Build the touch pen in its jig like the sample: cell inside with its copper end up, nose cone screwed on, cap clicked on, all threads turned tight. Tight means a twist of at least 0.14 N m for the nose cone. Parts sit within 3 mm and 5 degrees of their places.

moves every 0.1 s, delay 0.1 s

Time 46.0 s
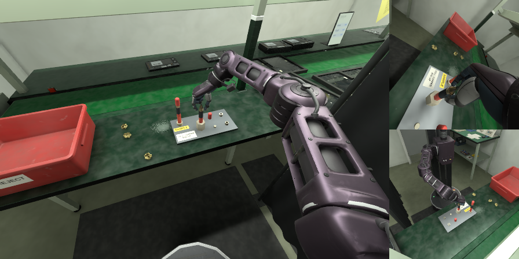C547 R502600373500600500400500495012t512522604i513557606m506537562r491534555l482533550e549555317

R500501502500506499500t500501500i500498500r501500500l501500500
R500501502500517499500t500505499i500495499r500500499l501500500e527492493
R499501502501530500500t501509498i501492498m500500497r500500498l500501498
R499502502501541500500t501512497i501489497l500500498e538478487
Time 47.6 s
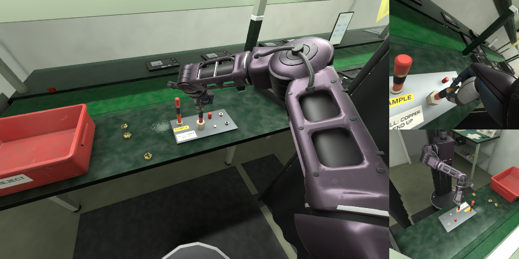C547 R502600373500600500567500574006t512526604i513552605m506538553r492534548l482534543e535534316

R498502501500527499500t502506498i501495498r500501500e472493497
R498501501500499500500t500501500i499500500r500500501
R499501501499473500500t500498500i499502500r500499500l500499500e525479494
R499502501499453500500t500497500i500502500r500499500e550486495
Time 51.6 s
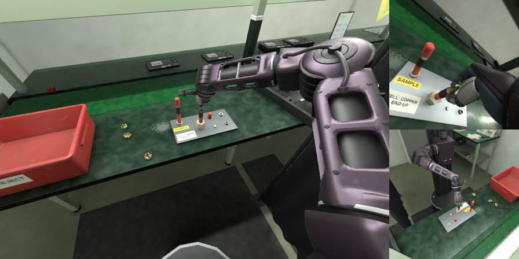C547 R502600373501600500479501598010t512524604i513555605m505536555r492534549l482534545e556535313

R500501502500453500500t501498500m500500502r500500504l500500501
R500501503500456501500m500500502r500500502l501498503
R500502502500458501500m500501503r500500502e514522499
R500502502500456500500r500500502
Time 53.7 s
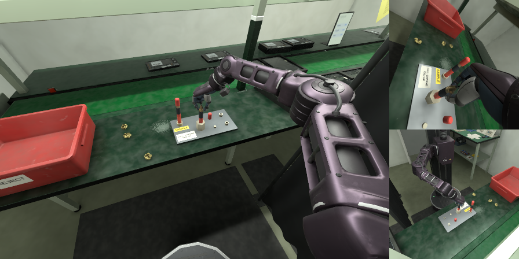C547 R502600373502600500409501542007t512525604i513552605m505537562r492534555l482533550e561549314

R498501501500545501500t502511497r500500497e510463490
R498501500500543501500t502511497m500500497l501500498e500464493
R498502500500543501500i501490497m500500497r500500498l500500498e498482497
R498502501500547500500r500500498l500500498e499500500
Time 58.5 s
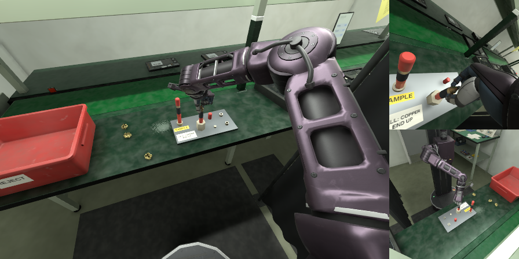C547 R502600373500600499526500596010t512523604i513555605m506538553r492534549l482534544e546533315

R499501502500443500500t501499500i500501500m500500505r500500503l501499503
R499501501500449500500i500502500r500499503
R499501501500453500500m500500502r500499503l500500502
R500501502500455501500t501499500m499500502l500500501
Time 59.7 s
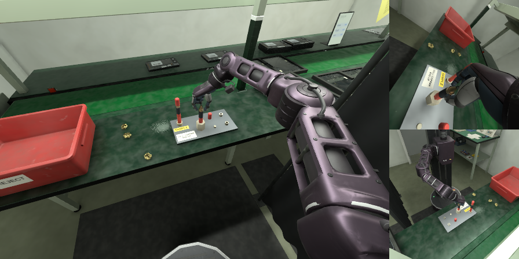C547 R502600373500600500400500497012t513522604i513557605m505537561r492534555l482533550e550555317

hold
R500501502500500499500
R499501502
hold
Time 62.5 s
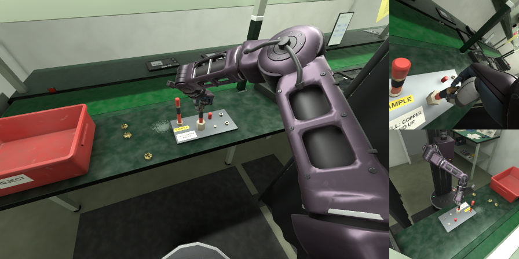C547 R502600373501600500539500592009t511524604i513554605m506537554r492534549l482533544e542531315

R499500501500439500500i500501500m500500502r500500501l500500501
R499500501500445500500t501499500i500502500m500500503r500500502l500500502
R499501501500450500500r499501504l500500503
R500502502500454500500i500502500m500498504l500500502
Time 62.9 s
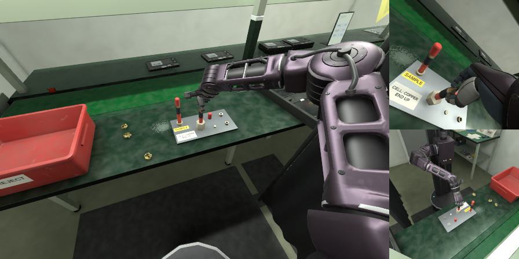C547 R502600373501600500462500592011t512523604i513556605m506537556r492534551l482533546e559536312

R499502503499456500500m500498504r500500503
R499502503499457500500t501504500i500496500m500500505r500500503l501500503e516539500
R499502502500453500500i500496500e507547503
R501503501500450500500i500496500
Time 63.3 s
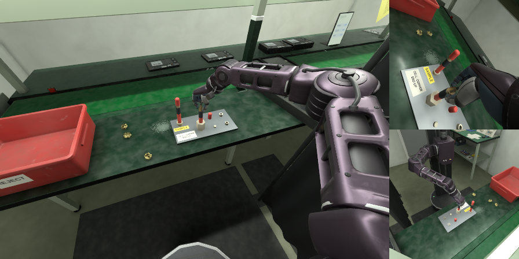C547 R502599373501600500411501545007t513525604i513554605m506536562r492534555l482533549e563550313

R499502501500451500500t500501500i500498499
R498501501500459500500t500505499i501494498m500500499r500500499l500500499
R498502500t500510497i501490497m500500497r500500497l500500498
R499502501500505500500t500511497
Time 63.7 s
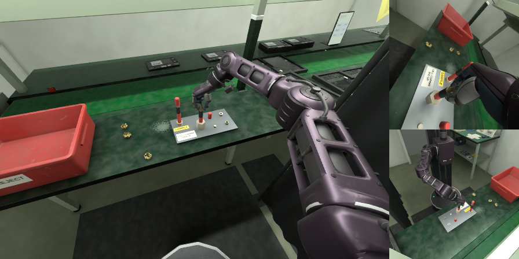C547 R502599373500600500400500502006t513525604i513552605m506536561r492534554l482533549e552557317

R500502502500528499500t500512497i501491498m500500497l501500498
R500502502500543499500m500500497r500500498l501500498
R499502501501549500500r500500498
R498502501501550501500i502490497m500500497r500500498l500500498
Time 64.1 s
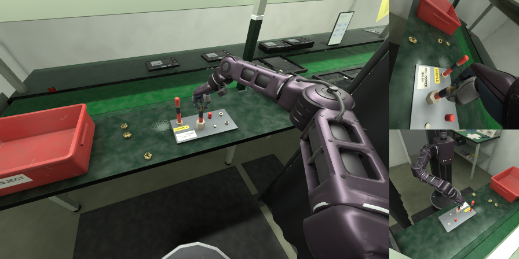C547 R502599373502600500414501551005t512526604i513552605m506536557r492534552l483533546e563553313

R498502501500549501500r500500498l500500498e513481493
R498502501500551501500e502492499
R498502502500556500500t503510497i501491497m500500498r500500498l500501498
R498502502500560500500t503509497r500501498e479490507
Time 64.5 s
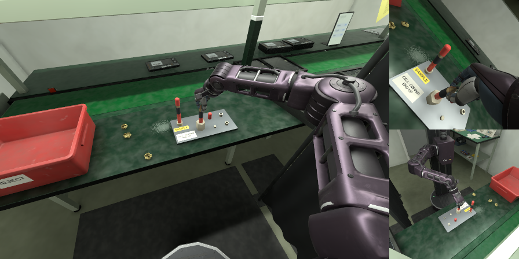C547 R502600373501600500478500598005t511526604i514552605m506536554r492534549l482534544e562549313

R498502502500561500500i501492497m500501498e464475509
R498503501501563500500t503510497i501491497r500501499l500501499e450462507
R499503501500564499500t504511497r500501499e437460503
R499502502500559499500i501490497e437471499
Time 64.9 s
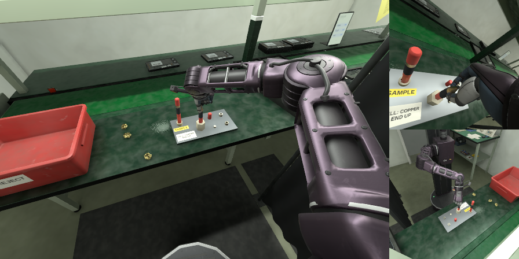C547 R502600373500600500552500585005t512527604i513552605m506537553r492535548l482535543e541537317

R499501502500547499500e449484497
R498501502500526500500t502506499i501494499e470487495
R498501502500498500500t499501500i500499500
R498501501499473499500t499498500i500502500
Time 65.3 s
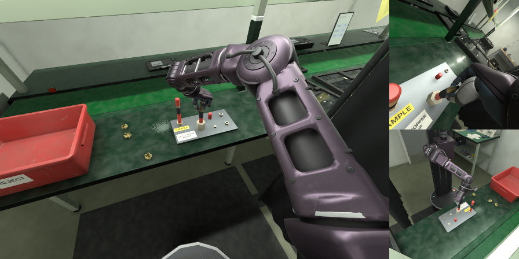C547 R502600373500600501580499560006t512526604i513553605m506537553r492536547l482535543e527532315

R499502501499453499500t500497500i500503500e551488496
R498503501499442500500e570505497
R499501501499437501500
R499500502500440501500t500499500m500499503r500500501l500499501
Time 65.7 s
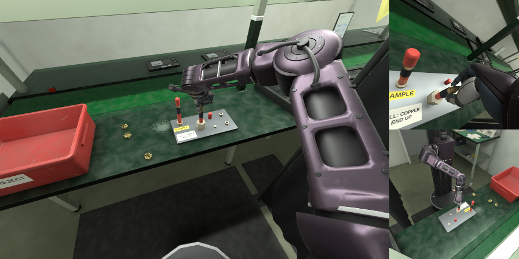C547 R502600373501600499507501600010t512523604i513556605m506537553r492536547l482535543e548533314

R499500501500446500500t500499500i500501500m500499506r500498505l500498504
R499500501500450500500m500499506l500499503
R500501502500453500500t501499500i500501500m499500503r500499503
R500502503500457501500m499500502r500500502l500500501
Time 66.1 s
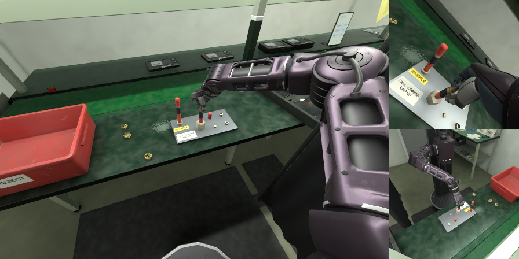C547 R502600373501600500448501585011t512523604i513557605m506536559r492534552l482533546e561538312

R499502502500458501500m500500502r500500502l500500501e514523499
R499502502500455500500m500500502
R499501502500452500500m500500502r500500502l500500501
R499502501500453500500m500500502l500500501
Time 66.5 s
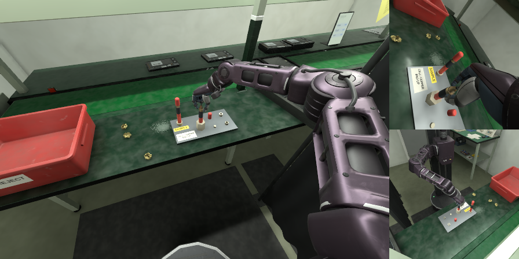C547 R502600373501600500405501531012t513522604i513557605m505536561r492534554l482533547e560550314

R499502500500459500500l500500501
R498502500500469500500m500501501r500500501l501499503
R498501501500484500500
hold
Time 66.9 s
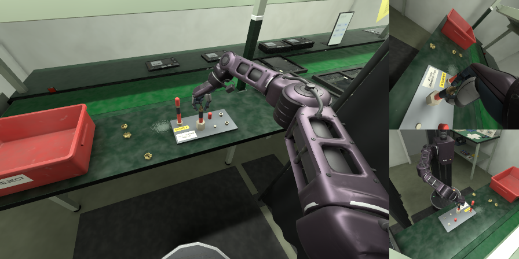C547 R502600373500600500400500495012t513522604i513557605m505537562r492534555l482532550e550555317

hold
hold
R500502502t500503500i500496500
R500502502500502499500t500504500i500495500
R500502502500510500500e519492495
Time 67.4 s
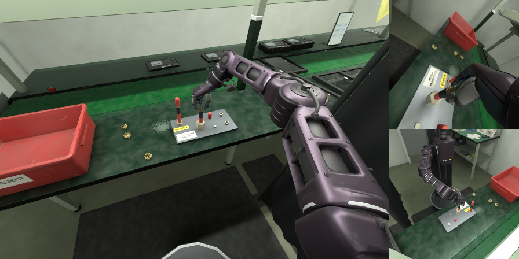C547 R502600373501600500400501498008t513525604i513554606m505537562r492534555l482532550e550555317

R499502502500522500500i500497499
R499502502500536500500t500506499i501493498m500500499r500500499l500501499
R499502502500546500500t501510497i502489497m500500497r500500497l500500498
R499501501501547500500t501511497i501490497
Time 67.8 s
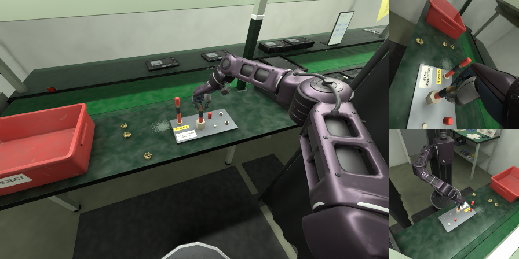C547 R502599373501600500408501540006t512526604i513552605m505537561r492534554l482533549e561549314

R498501501500545501500t502512497i501489497m500500497l501500498
R498501501500542501500m500500497r500500498l501500498
R498502501500541501500r500500498e497475496
R498502501500542500500t502510497i502491497m500500497r500500498l500500498e496488499
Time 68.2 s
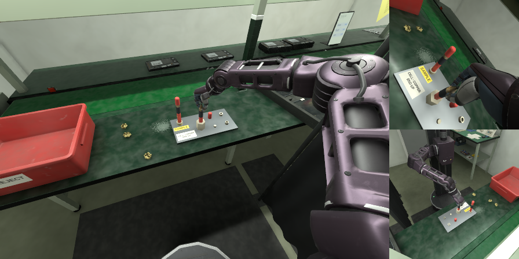C547 R502600373501600500447500585005t512526604i513552605m506537557r492534552l483533547e561537312

R498502502500546500500t502507498i501493498r500500498l500500498
R499502502500551500500t502505498i501495498m500500498r500500498
R498501502500554500500t502505499r499501499l500501499
R498502502500554500500t502507498e463491506
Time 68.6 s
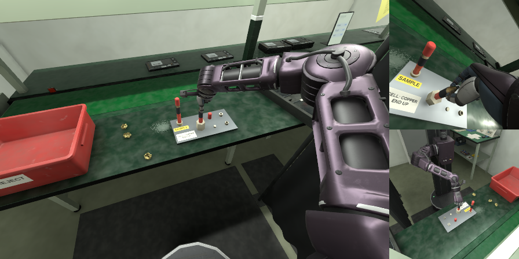C547 R502600373500600500512500599006t512525604i513552605m506537555r492534550l483533545e551536315

R498502502500547500500t503510497i501491497r499501499
R498501501500535499500m500500499r500501499l500501499e470490501
R498501501500513499500t501504499i500496499l500500499
R498501501500490499500t500499500i500501500m500500501r500500501l500499500
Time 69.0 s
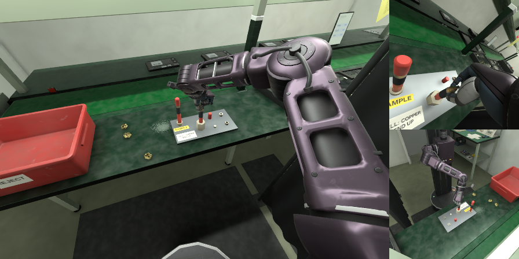C547 R502600373501600501556499583006t512526604i513552605m506537554r492535549l482534544e538533316

R499502501499469500500t500496500i500503500m500500501r500499501l500499501
R499501501499455500500
R499501501499449500500
R499501501500447500500i500502500m500500502r500500502l501500501
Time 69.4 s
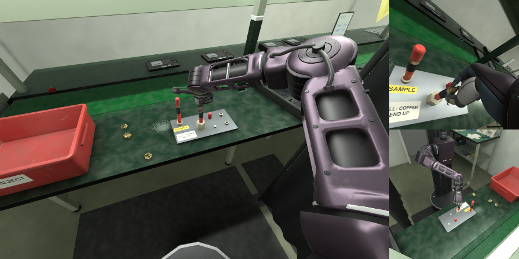C547 R502600373501600500504500600011t512522604i513555605m506537555r492534550l482533545e551534314

R499501501500449500500m500501503r500500503
R499502501500454500500i500502500m500500503r500500503l500500501
R499501502499456501500m500501503r500500504l500500501
R499501502499457501500m500500502r500500502l500500501e520533498
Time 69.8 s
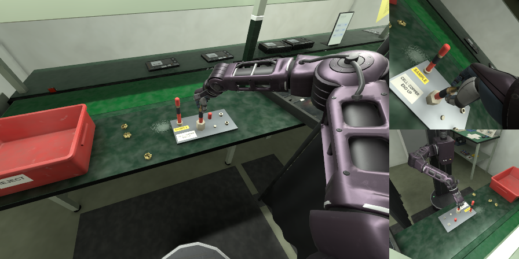C547 R502600373501600500441501580012t512522604i513557605m506537558r492534553l482533546e562540312

R500502502500457500500t501502500i500498500m500499504r500500502l500500504e512540501
R501503501500453499500t501504500i500496500
R500502501500450500500r500500501
R498501501500455501500i500496500
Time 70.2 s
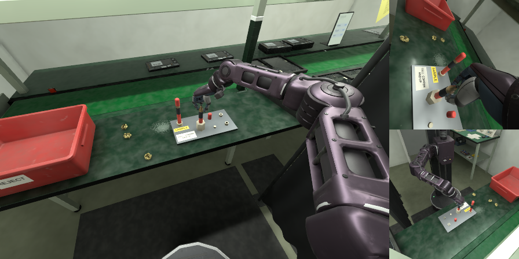C547 R502600373501600500404501529008t513525604i513554605m506536562r492534555l482533550e559555315

R498502501500465500500
R498502501501488499500t500506498i501494498m500500498r500500498l501500498
R498502501500511499500t501511497i502490497m500500497
R500502502500532499500r500500497
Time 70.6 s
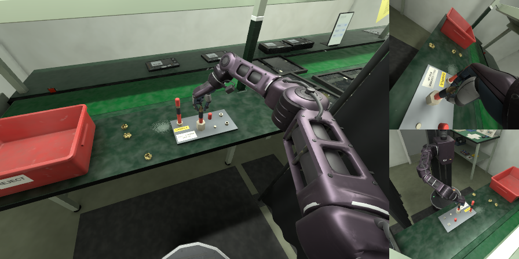C547 R502600373501600500400501508006t513526604i513552605m506536561r492534554l482533549e554557316

R500502502501545500500t501511497i501491497m500500497l500500498e540480486
R499501501501549500500m500500497r500500498
R499501500500547501500r500500498l500500498
R498502501500545501500m500500497r500500498l501501498
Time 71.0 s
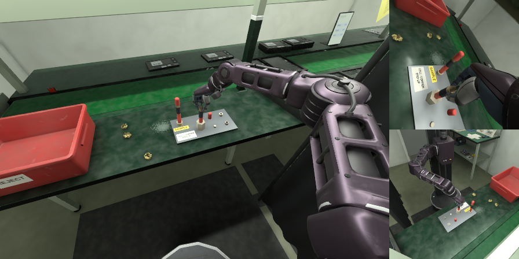C547 R502600373502600500425501566005t512526604i513552605m506536557r492534552l482533547e564547313

R498502501500546501500
R498502502500548501500m500500497r500500498l500500498
R498502502500551500500
R499501502500553500500
